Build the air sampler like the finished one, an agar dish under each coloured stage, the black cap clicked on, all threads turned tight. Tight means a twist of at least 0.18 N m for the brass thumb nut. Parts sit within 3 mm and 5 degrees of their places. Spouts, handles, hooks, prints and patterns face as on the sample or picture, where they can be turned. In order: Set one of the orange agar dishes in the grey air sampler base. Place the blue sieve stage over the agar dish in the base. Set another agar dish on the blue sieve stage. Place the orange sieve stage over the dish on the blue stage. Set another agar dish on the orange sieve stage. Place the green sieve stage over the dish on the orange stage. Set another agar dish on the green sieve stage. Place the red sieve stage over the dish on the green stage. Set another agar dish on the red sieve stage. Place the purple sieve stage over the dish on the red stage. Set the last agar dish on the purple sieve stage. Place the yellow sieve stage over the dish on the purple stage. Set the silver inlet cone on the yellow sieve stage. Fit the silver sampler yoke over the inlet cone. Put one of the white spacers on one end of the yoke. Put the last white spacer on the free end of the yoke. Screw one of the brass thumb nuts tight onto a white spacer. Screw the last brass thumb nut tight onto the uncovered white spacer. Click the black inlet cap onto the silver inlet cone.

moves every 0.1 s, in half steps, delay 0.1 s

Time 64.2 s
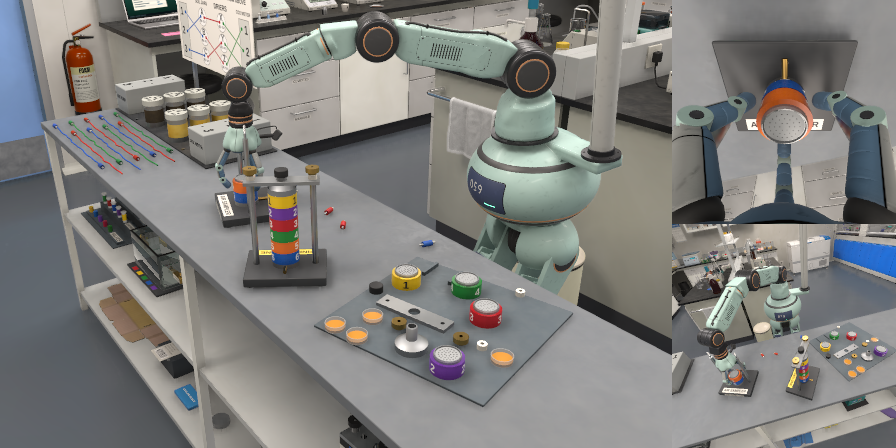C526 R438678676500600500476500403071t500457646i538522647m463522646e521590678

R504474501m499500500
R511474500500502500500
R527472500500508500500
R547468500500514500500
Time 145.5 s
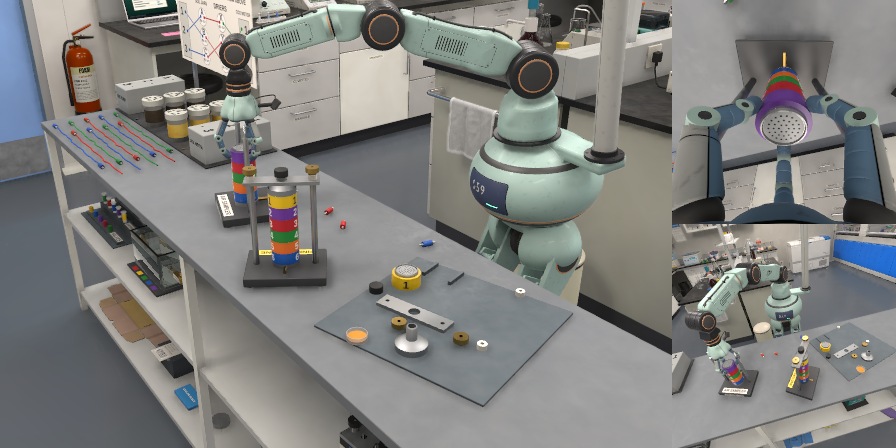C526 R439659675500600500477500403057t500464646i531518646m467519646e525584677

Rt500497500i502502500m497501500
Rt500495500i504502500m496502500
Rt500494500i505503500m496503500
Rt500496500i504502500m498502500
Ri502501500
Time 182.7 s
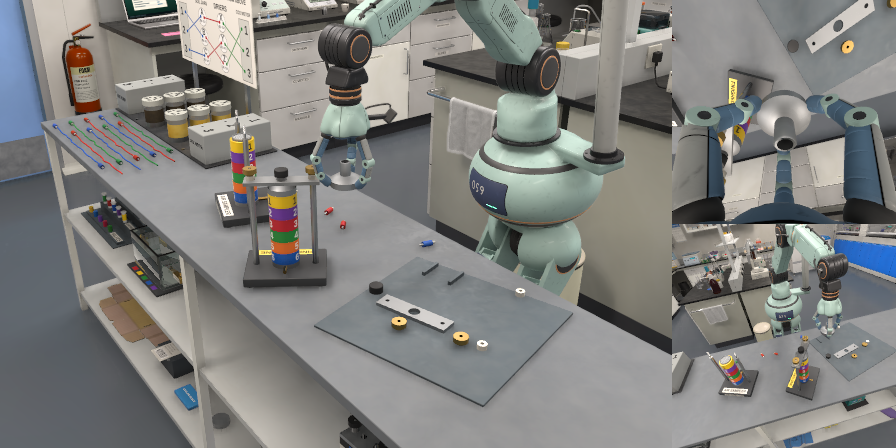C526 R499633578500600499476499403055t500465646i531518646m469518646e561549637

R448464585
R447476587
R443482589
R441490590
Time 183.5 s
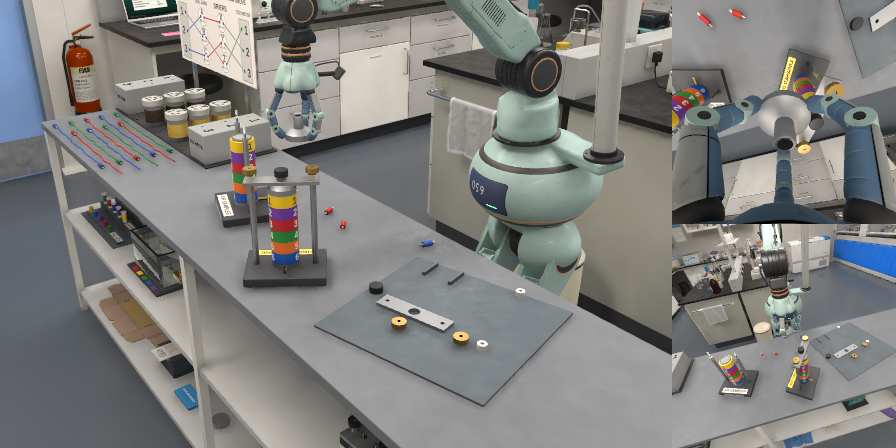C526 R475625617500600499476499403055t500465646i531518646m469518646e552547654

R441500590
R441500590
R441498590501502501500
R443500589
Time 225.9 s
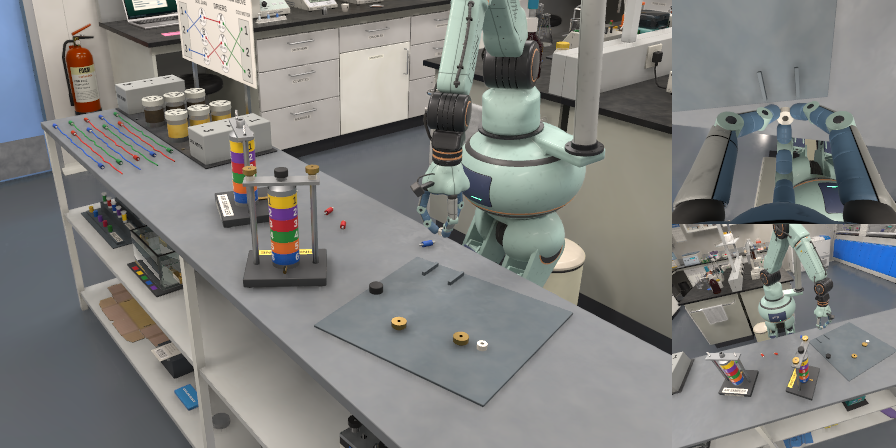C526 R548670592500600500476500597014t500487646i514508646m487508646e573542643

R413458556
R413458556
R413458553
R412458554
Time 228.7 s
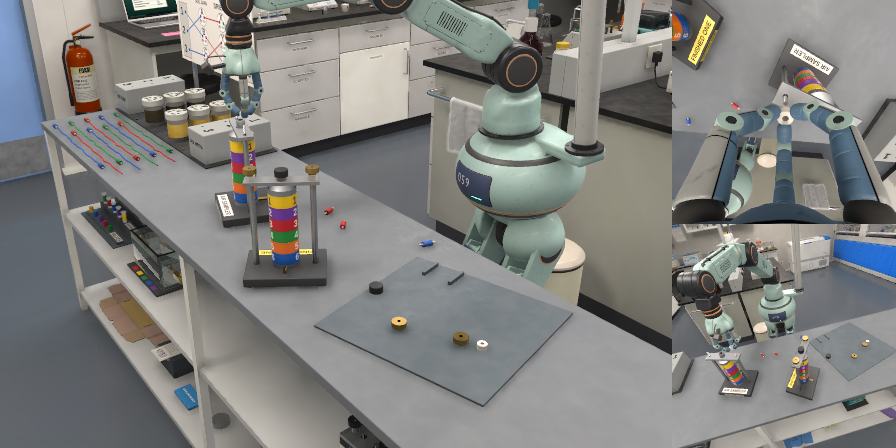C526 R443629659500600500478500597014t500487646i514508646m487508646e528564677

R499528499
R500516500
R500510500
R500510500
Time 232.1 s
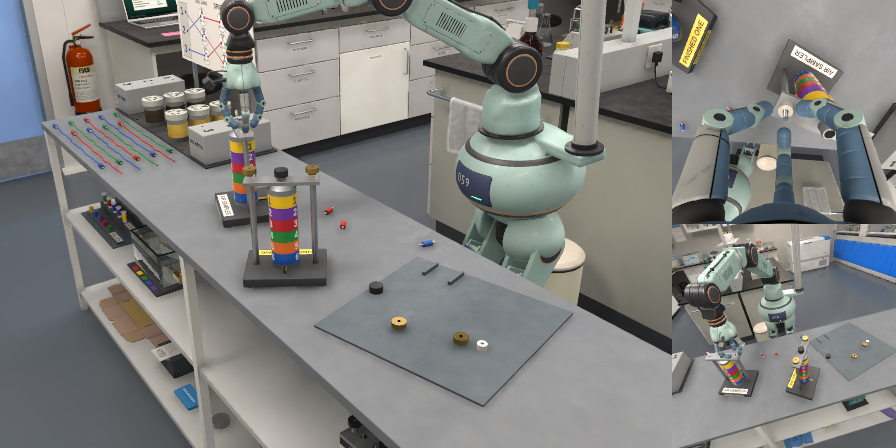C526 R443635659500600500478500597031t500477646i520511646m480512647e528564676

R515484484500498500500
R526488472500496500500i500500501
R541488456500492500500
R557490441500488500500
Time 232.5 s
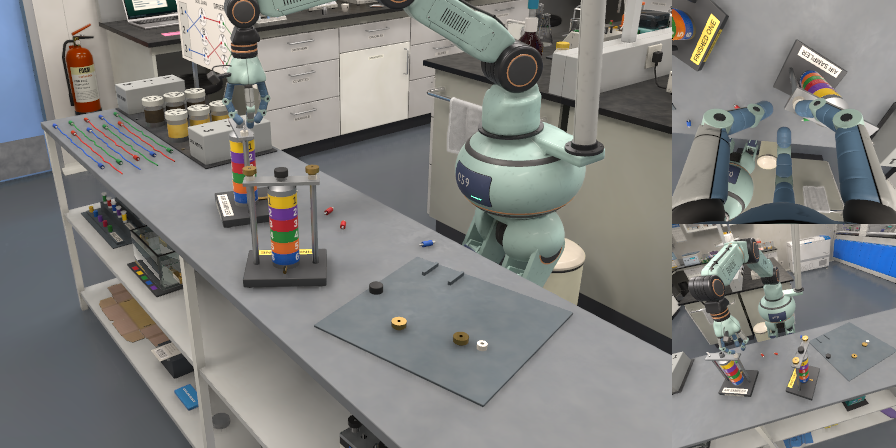C526 R449632653500600500474500597030t500477646i520511647m480512647e533558674

R570490431500486500500
R576490426500486500500
R576492426499486499500
R579496426499486499500
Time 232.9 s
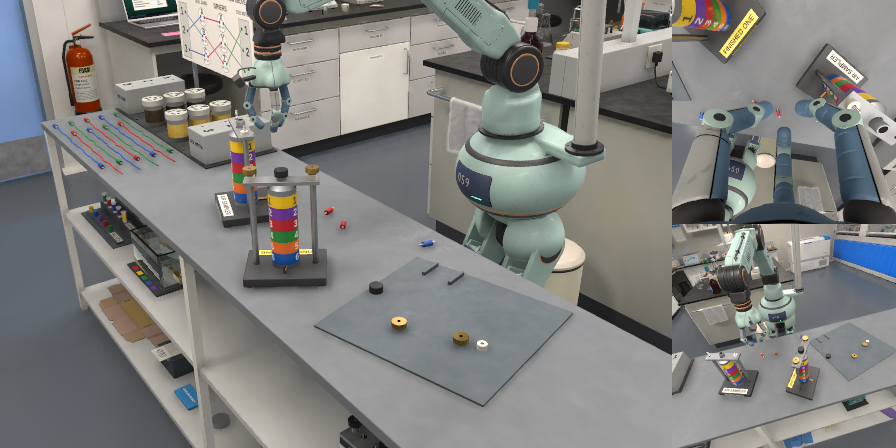C526 R465630637499600500464500593030t500477646i520511647m480512647e544548669

R581502428501488499500
R581508430501488499500
R584516436499488499500
R585526440499488499500
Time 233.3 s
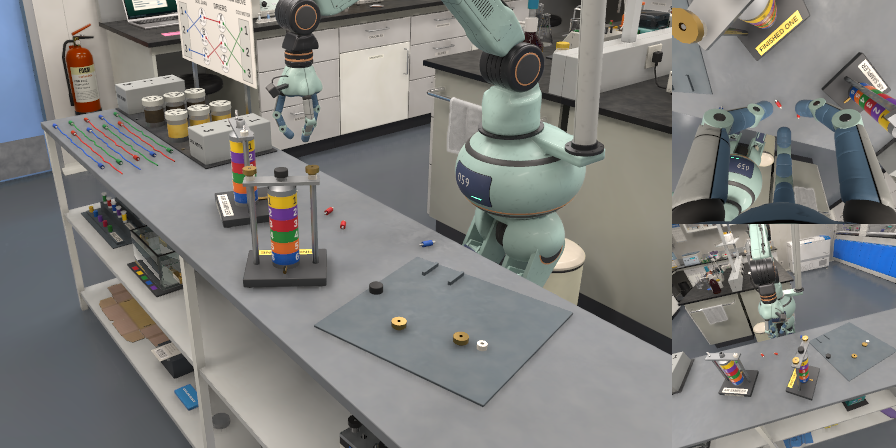C526 R483632622500600501455499590030t500477646i520511647m480512647e554541664

R584532442499488499500
R581536442499488499500
R580536437499488499500
R577534432500488500500
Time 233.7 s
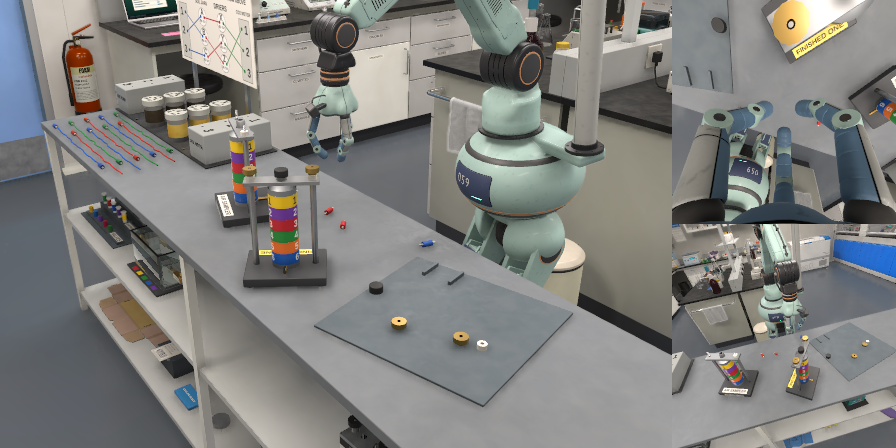C526 R501639609500600500447500585030t500477646i520511647m480512647e561539659

R571534427500486500500
R568536421499484499500
R563540420499482499500
R558542420499482499500
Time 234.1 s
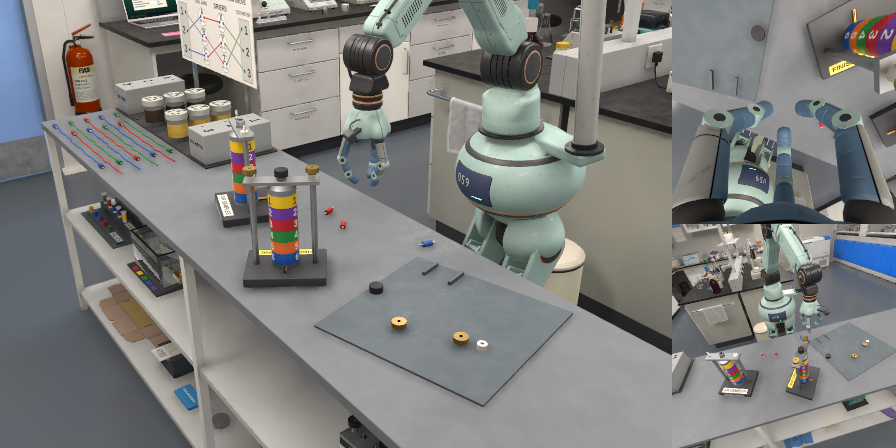C526 R516647592500600500438499578030t500477646i520511647m480512647e564542650

R555544417499482499500
R555544417500482500500
R555542417500482500500
R553542416499482499500
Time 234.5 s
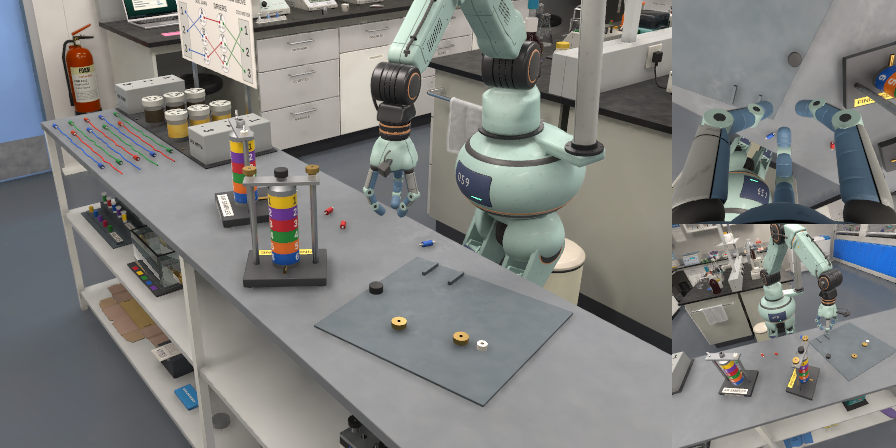C526 R528657574500600501427499569030t500477646i520511647m480512647e567550637

R552542417497482500500
R555544417497482500500
R555544417499482499500
R553544419500482500500
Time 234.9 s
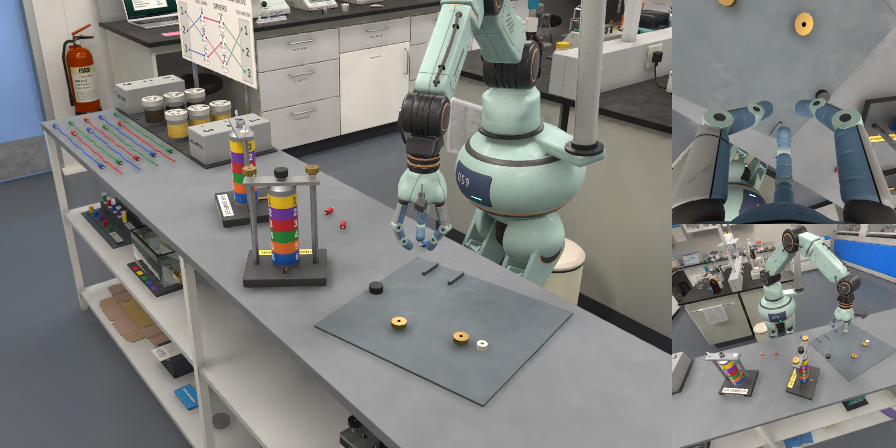C526 R540666556500600501419500558030t500477646i520511647m480512647e570562625

R552544417499482501500
R553546419497482500500
R553548419499482499500
R552548420499482499500
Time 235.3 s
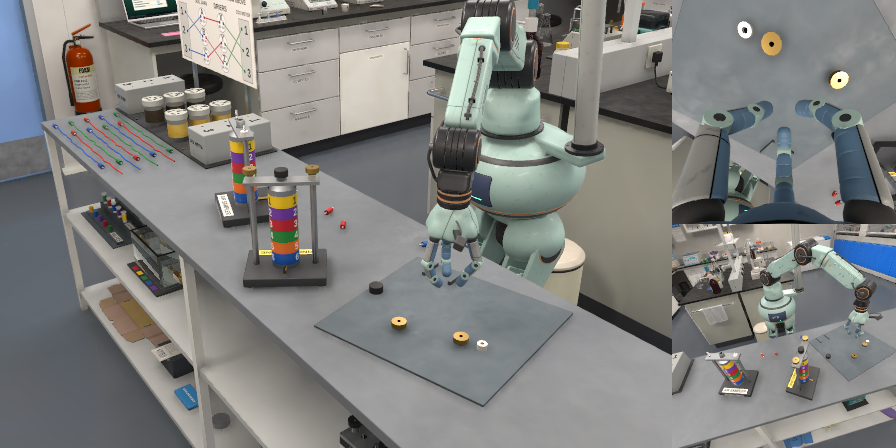C526 R552676538500600501411500546030t500477646i520511647m480512647e576579613

R549546423499482501500
R543542430499486501500
R533536446497488500500
R521526465496492499500
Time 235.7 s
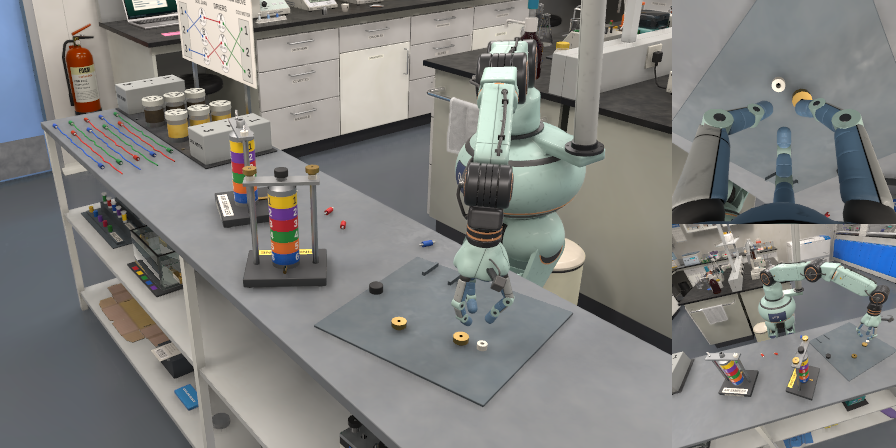C526 R561686523500600501407500536030t500477646i520511647m480512647e582604605

R512512481
hold
R500500497499500501500
R499500499
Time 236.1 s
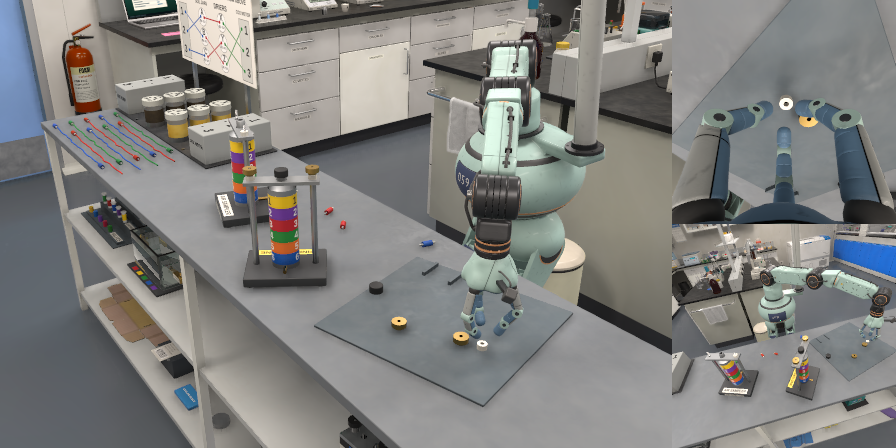C526 R563687521500600499406500534030t500477646i520511647m480512647e583609604

R499502499
R497516500
R496534499497500500500
R496536499
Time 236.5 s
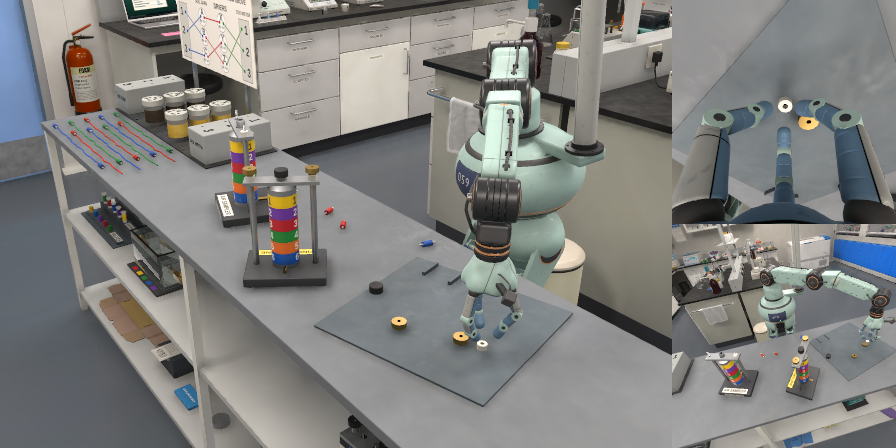C526 R562691520500600498406500534030t500477646i520511647m480512647e583611604

R499528501t500503500i496498500m503498500
R500518500t500505500i495497500m504497500
R500510500i495497500m504497500
R500504500t500505500i495497499m504497500
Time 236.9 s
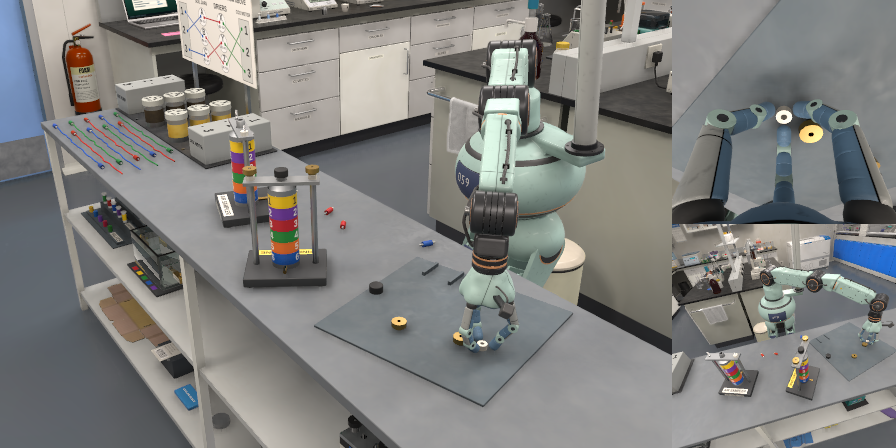C526 R562695520500600498406500534022t500482646i516509647m483509647e583614604

Rt500505500i495497499m505498500
Rt500505500i495497500m505498500
Rt500501500i499500500m501500500
Rt500503498i495498497m505497497
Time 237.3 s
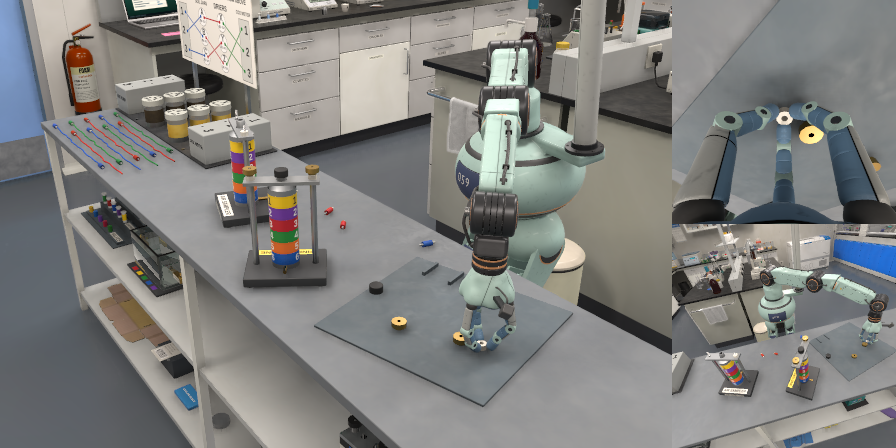C526 R562695520500600498406500534015t500485647i514508648m486508647e583614604

Rt500504497i493496495m507496496
Ri493496496
Ri494497497m506497497
hold
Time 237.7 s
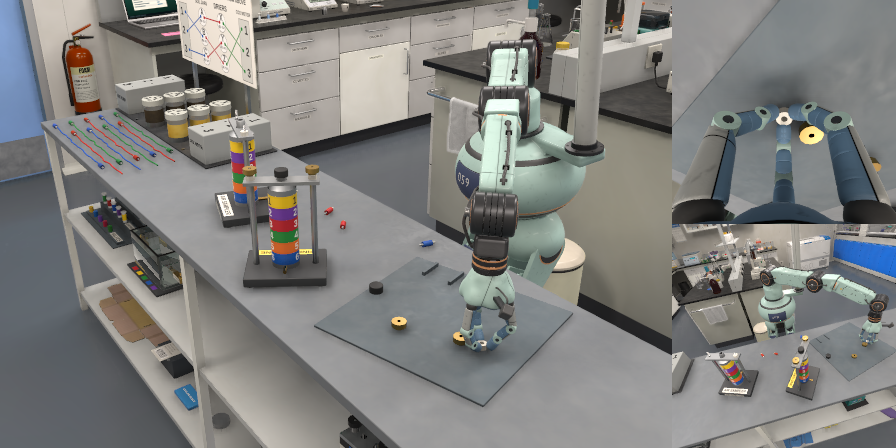C526 R562696520500600498406500534014t500485646i513507646m486507646e583614604

R497488503500498500500
R493474507503496500500
R484458520503492500500
R473452538503488500500
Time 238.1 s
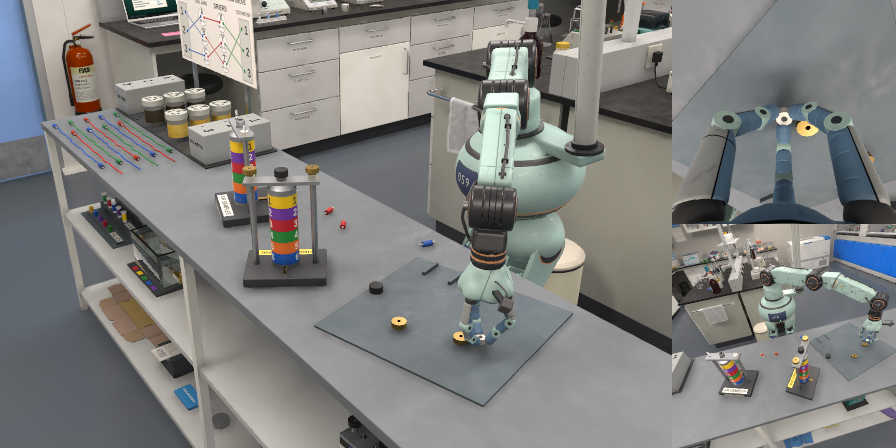C526 R560691523500600499405500531014t500485646i513507646m486507646e582607604

R461444557503484500500
R453446571501480499500
R446446578500476500500
R444452581501474501500
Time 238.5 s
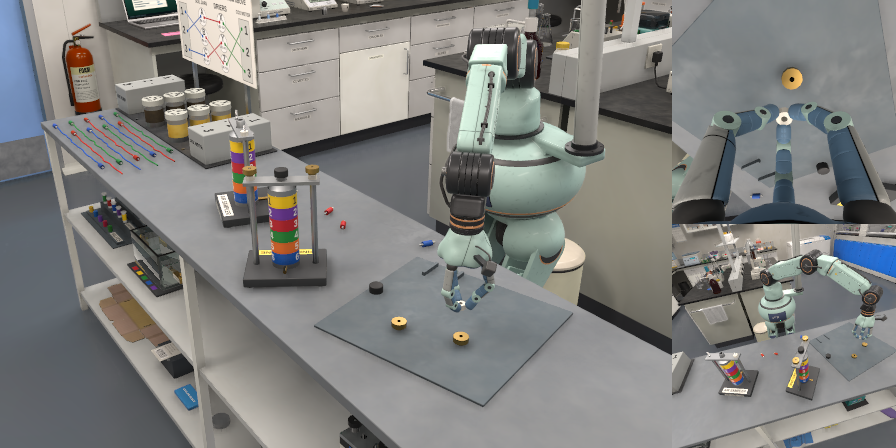C526 R550679537500600499401500517014t500485646i513507646m486507646e575580612

R444456581503474500500
R442458583503474500500
R442464583503476500500
R438466584500474500500
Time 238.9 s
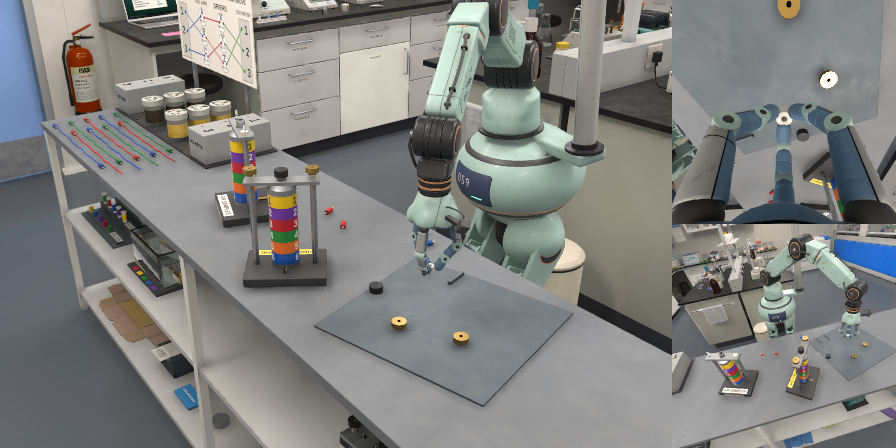C526 R539671553500600500400500499014t500485646i513507646m486507646e571567621

R438468584500474500500
R440468583503474500500
R440468583503474500500
R440468583503474500500
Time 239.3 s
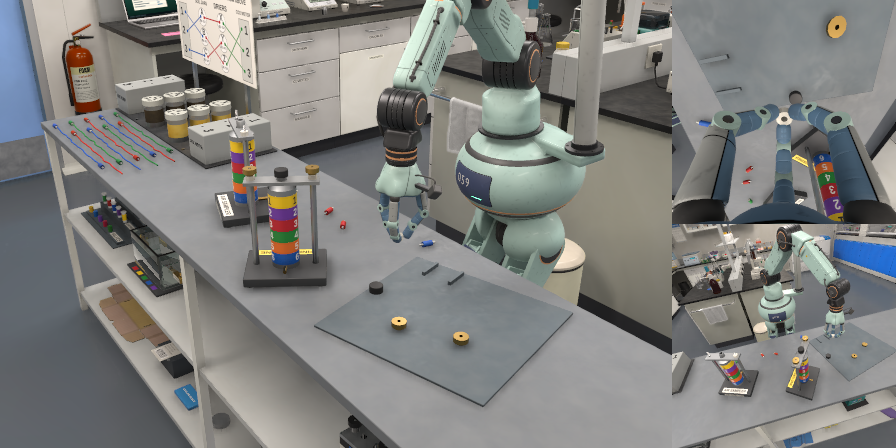C526 R524663574500600499403500477014t500485646i513507646m486507646e564553636

R438468584501472501500
R441468584501472501500
R441466584501472501500
R440466583503472500500
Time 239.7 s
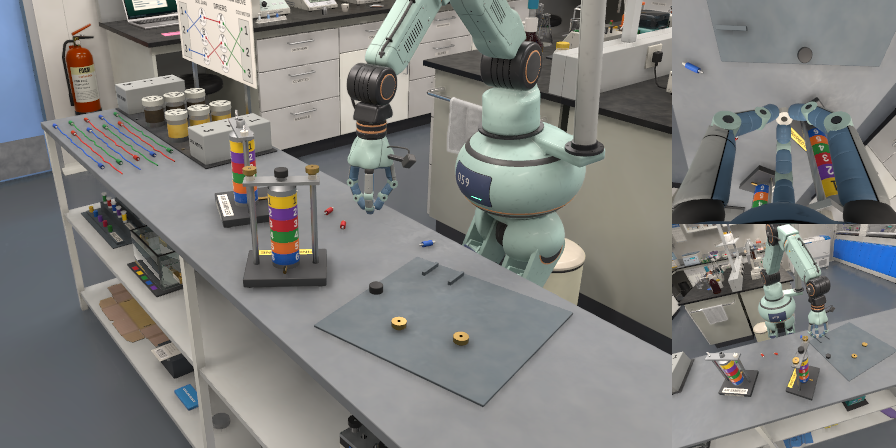C526 R511655592500600499410499457014t500485646i513507646m486507646e560546647

R437468583503472500500
R438468584501474501500
R438468584501474501500
R438470582503472500500
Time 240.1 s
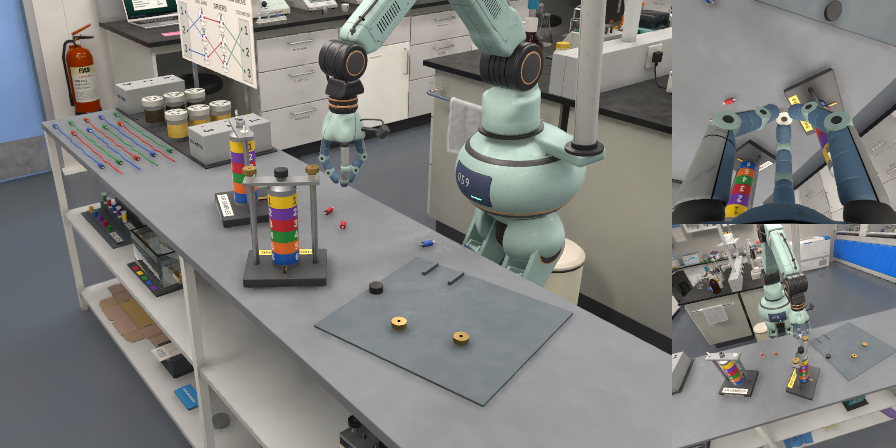C526 R498648611500600500420500440014t500485646i513507646m486507646e557542657

R435470582501472501500
R437470583500472500500
R437470583500472500500
R435472582503474500500
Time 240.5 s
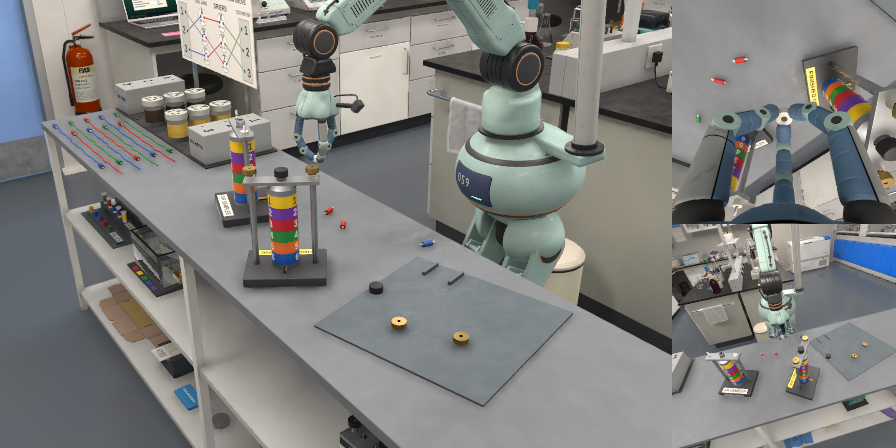C526 R484642629500600499435499424014t500485646i513507646m486507646e553541666

R435470582503474500500
R437470580501474501500
R435468582501474501500
R435470582501474501500
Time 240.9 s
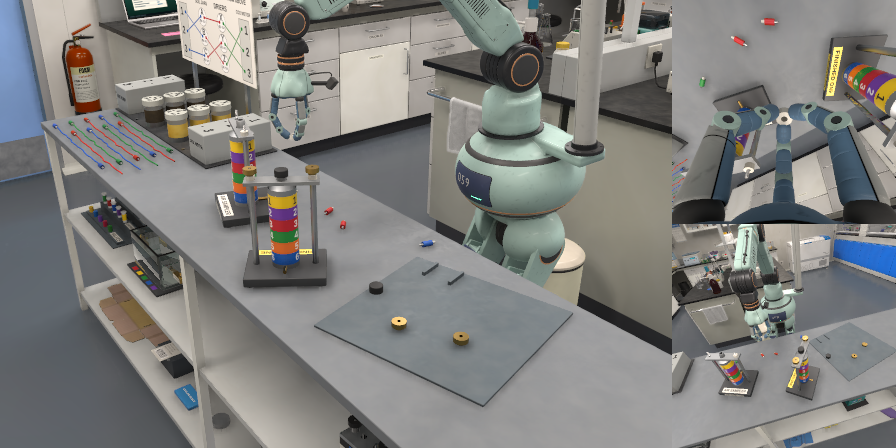C526 R472636645500600499449500414014t500485646i513507646m486507646e549542671

R435474582501474501500
R432478582501474501500t500504499i495497498m506496497
R432482582501474501500
R434486583501474501500
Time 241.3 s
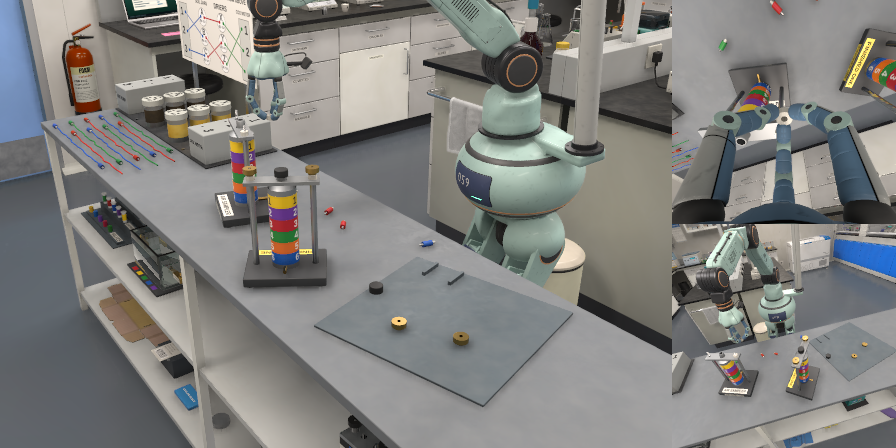C526 R455630665500600500470500405014t500485646i513507646m486507646e539549680

R432490585500474500500
R431494583500474500500
R436498577501476501500
R445500566501478501500
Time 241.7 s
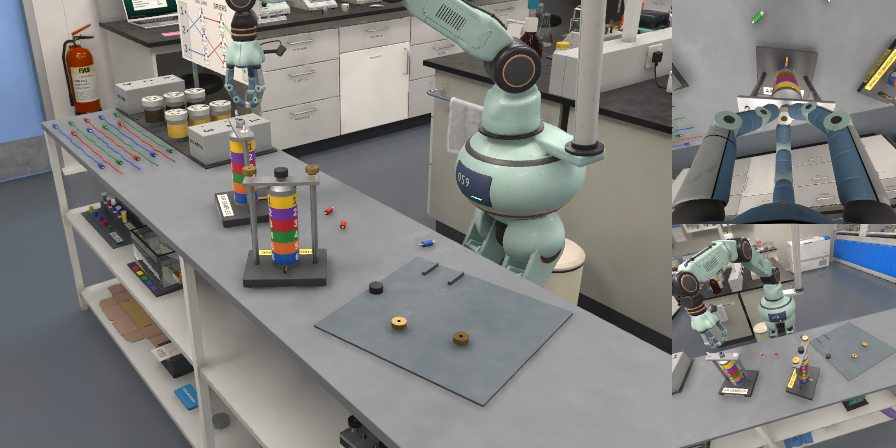C526 R441628683501600499489499401014t500485647i513507646m486507646e527562688

R459500550501484501500
R472504534501490501500
R487502518
R495502506500498500500
